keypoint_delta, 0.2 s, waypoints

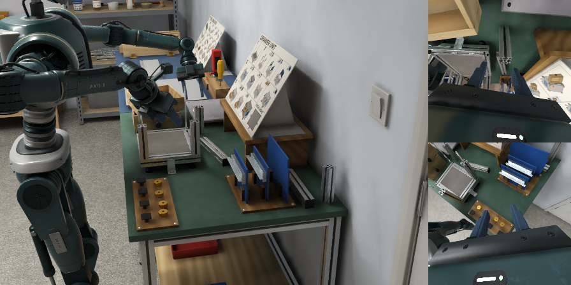R -128 505 1291, 35 76 55, 83 1 -55, 46. L -90 659 1956, 15 83 -54, 99 -13 7, 54. Base. Camera 1641, -1 41 91, 100 2 0

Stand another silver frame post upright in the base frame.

R490488475514500495508499487 L515514508495506506496490488 B500500500
